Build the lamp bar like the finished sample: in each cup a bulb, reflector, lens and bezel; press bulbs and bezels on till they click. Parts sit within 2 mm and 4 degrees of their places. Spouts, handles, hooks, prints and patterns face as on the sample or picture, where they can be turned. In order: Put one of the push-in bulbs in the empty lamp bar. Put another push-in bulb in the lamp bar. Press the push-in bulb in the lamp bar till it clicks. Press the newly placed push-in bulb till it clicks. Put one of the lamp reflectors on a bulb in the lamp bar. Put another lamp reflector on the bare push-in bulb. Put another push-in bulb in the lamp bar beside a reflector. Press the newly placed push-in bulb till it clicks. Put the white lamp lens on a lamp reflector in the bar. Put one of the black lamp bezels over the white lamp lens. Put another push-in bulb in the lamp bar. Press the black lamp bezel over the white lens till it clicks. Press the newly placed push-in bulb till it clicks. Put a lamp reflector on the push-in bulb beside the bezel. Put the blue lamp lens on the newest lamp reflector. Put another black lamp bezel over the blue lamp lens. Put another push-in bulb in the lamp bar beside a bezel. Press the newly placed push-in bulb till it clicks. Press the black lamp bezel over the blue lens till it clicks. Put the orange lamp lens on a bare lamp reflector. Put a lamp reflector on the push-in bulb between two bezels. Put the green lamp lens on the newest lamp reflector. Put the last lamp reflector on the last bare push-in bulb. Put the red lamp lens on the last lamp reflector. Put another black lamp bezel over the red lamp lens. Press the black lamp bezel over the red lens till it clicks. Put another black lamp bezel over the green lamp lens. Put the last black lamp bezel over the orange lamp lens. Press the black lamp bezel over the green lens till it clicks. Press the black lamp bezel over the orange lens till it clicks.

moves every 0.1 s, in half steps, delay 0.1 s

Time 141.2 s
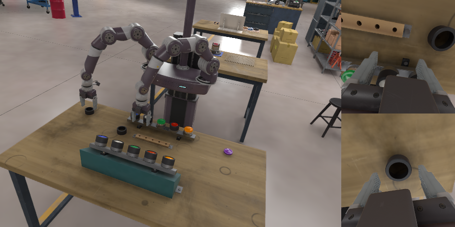C532 R391715595500600500406500535082e426597607 L479708550501600500406501535082e516594568

L397524495
L415520500
L442514498
L469508500
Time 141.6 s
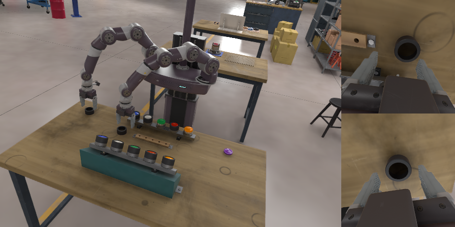C532 R391715595500600500406500535082e426597607 L458714549501600500406501535082e506611569

Re496502499 L489502500e503526503
hold
hold
hold
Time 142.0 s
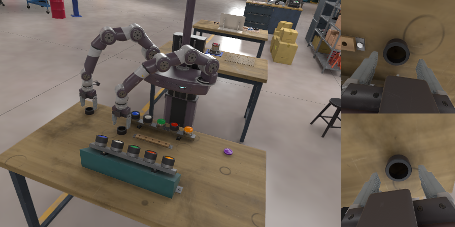C532 R392715595500600500406500535082e425597607 L453715549500600500406500535082e506617570

hold
hold
L504498499
hold
hold
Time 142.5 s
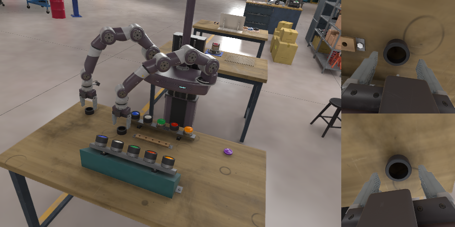C532 R391715595500600500406500535082e425597607 L453715549500600500406500535082e506616570

hold
R501508501 L506510497
R503518503 L509520494500498500500
R503524503 L507526496
R501522501 L504522499
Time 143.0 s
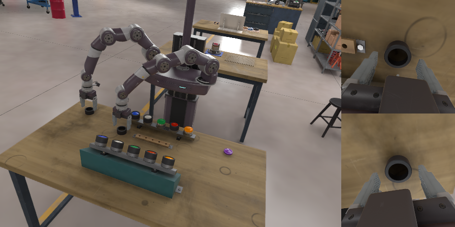C532 R391717595500600500406500535082e425599607 L454717548500600500406500535082e506618569

R501512501 L503514500
L501504501499500501500
R504498501 L503498503
hold
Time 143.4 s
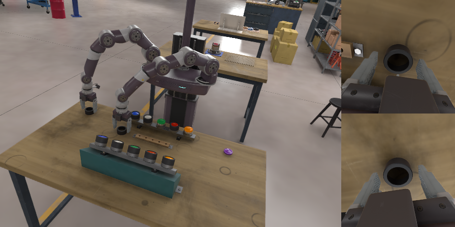C532 R391720595500600500406500535082e424601607 L454721547500600500406500534082e506621569

hold
R501498501500498500460 L503498500500500500460
R501498501500500500460 L503498500500500500460
R503496500500500500460 L501498501500500500460
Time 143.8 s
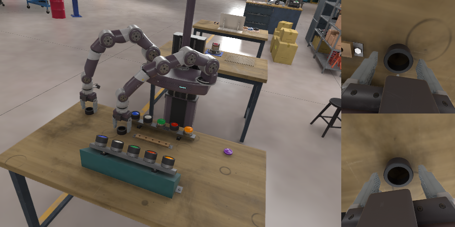C532 R391720595500600500406500534076e424602607 L454721548500600500406500534082e506621569

R503496500499500501490 L501498501500500500460
R503498500499500501490 L504498501500500500490
R503498503500500500490 L504498501500500500490
L504498501500500500490
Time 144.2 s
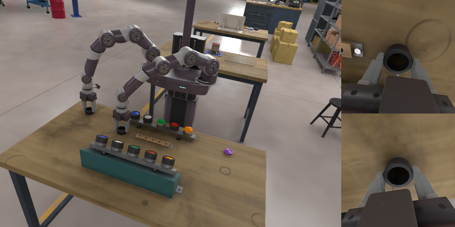C532 R391720595500600500406500534059e424601607 L454721548500600500406500534058e506621569

L501498501
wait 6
R503496500
hold
hold
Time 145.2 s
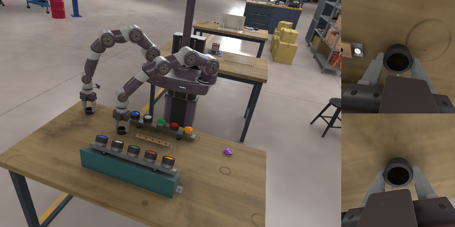C532 R391720595500600500406500534059e424601607 L454721548500600500406500534058e506621569

hold
R506486500 L508486500
R514474497 L518472499
R540464486 L545462494
R569462476 L578460490
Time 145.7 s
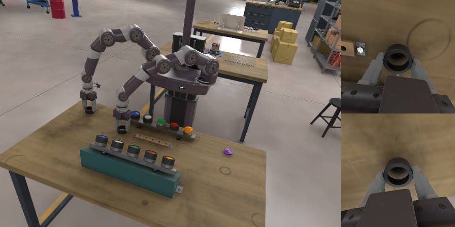C532 R392718595500600500406500534059e425599607 L455718547500600500406500534058e506617569

R589462468 L603462488
R599466464 L613466486
R602470464e559462472 L615470488
R602472464e565466475 L616470486
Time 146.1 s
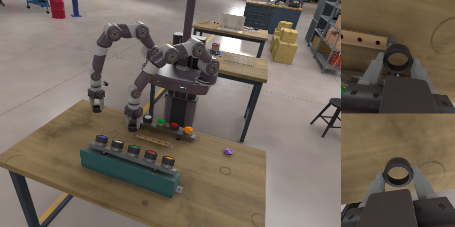C532 R409711588499600500406499534059e434589602 L474711545499600500406499535058e515601566

R602472464 L616470486
R603470462 L616470486
R603470462 L616470486
R605472464 L616470486
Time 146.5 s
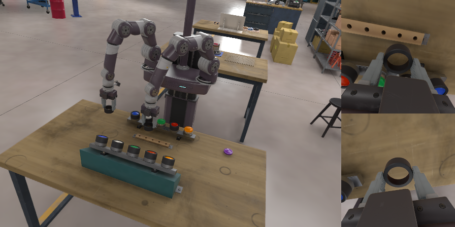C532 R429705580499600500406499534059e448582596 L497705542499600500406499534058e528588563

R603474462 L617474485
R603476462 L617480485
R605480461 L620484485
R605486461 L619488486e569478490
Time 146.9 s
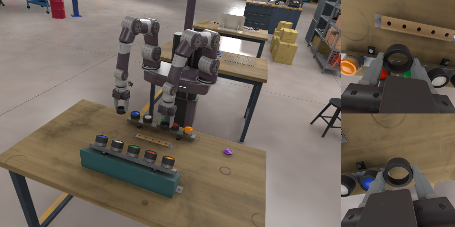C532 R450700572499600500406499534059e463576591 L521700539499600500406499535058e542579561

R608492461 L615492485e566484490
R605494461 L603496488e561490490
R605496461 L579498492
R606498459 L551498494
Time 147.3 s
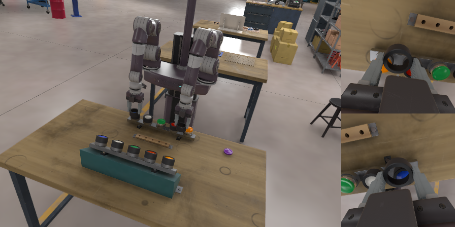C532 R472698564499600500406499534059e477574586 L544698537499600501406499534058e556575559

R605498461 L525498497
R605498461 L507498499499500499500
R599498464
R591498466
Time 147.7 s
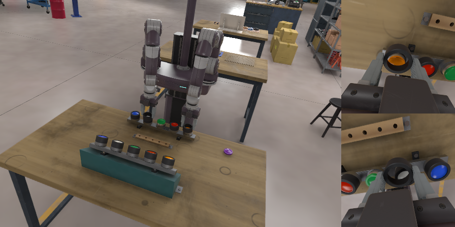C532 R493698556499600500406499534059e492575582 L551698536500600500406500534058e560575558

R567498476
R544498485
R521498493 L500498503
hold
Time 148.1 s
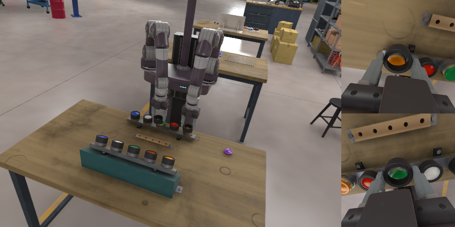C532 R508697550500600500406500534059e500577580 L551698536500600500406500534058e559575558

hold
hold
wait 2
R497500503 L499498504
hold
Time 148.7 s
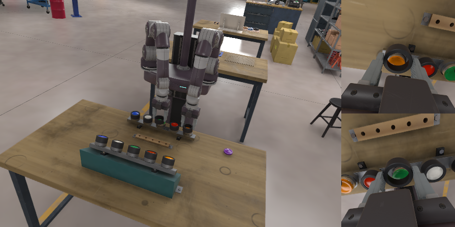C532 R509697550500600500406500534059e501577580 L551698536500600500406500534058e560575558

hold
L499498501
hold
R500498503 L501498504
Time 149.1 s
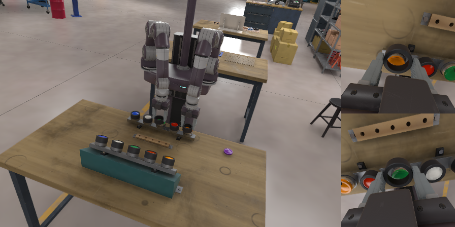C532 R508698550500600500406500534059e500578580 L550698536500600500406500534058e559575558

R504500513 L504500516
R508502525 L507500527
R511504540 L513502538
R513506547 L514504542
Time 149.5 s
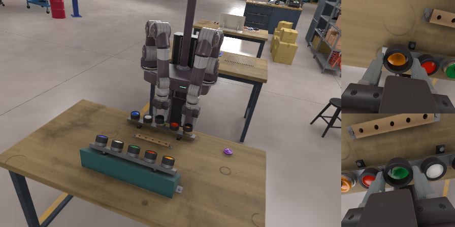C532 R509698553500600499406500534059e501577581 L551698539500600500406500534058e560574559

R511514537 L511514537
R508522523 L506522523
R503528511503500500500 L503528511
R500530503 L500528503
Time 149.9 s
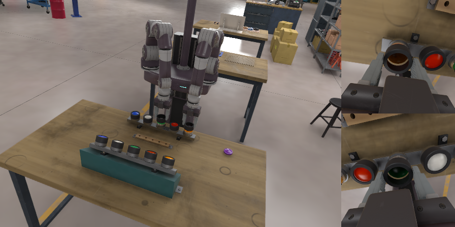C532 R512702560500600500406500534059e504578582 L554702546500600500406500534058e560576560

R500528500 L500526500
R499522501 L501524501
R500514503 L500514503
R500508503497500500510 L501508504499500499511
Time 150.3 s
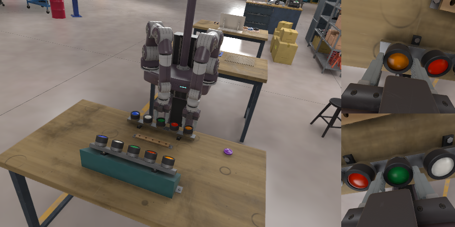C532 R511707559500600501406500534059e505583579 L553707546500600500406500534058e558580557

L501502501
R500498503500500500500
L499498501500500500500
R500496500 L499496501
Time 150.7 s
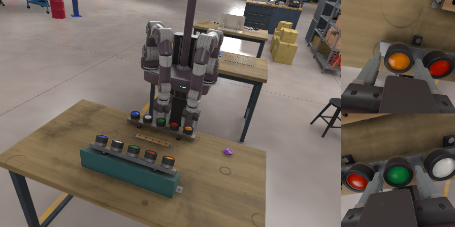C532 R511708559500600500406500534069e505584579 L554708546500600500406500535069e558581556

R500486500e501498499 L499486501e510492521
R500476503e496482516 L500478503e508494520
R501478504e497488514 L500480503e510486518
R500488503e497492506 L500488503
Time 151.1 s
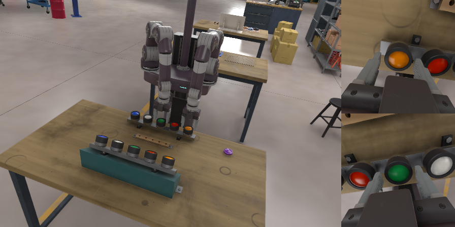C532 R512705559500600500406500534069e504582580 L554705545500600500406500535069e559580559

Re499498499
hold
hold
R500498500500500500475 L499498501500500500475
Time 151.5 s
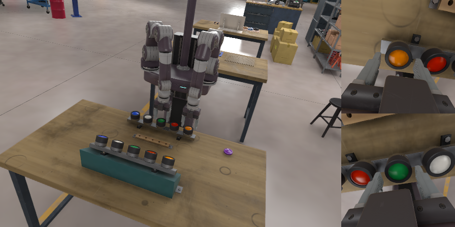C532 R512705559500600500406500534069e504581581 L554705545500600500406500534069e560579560

L500498503
hold
hold
R500500503
R500502503 L499502501
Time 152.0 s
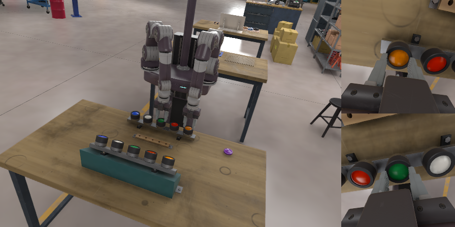C532 R512704559500600500406500534044e504581581 L554705546500600500406500534044e560579560

R500504503 L499504501
R499508501 L500508503
R499514501 L500514503
R500518503 L501518501
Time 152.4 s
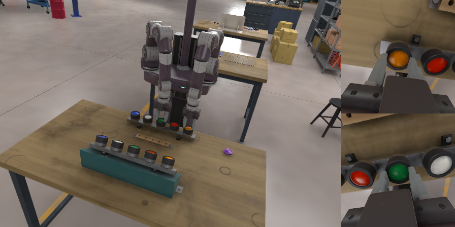C532 R512705559500600500406500534044e504582580 L554706545500600500406500535044e559580559

R500522503 L500522500
R500524503 L500522500
R500520503e504518490 L500518500e500518503
R500510503e501508501 L500506500e499516501
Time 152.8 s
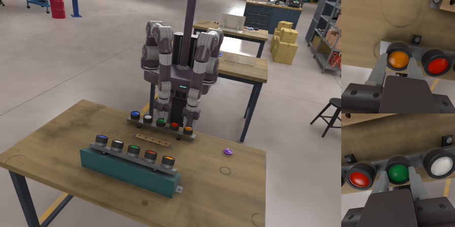C532 R511706559500600499406500534044e505583580 L554706546500600500406500535044e559581558

R500498503 L500488500e506488511
R494474503 L499452496
R486446503 L496416493
R472422506 L496396493
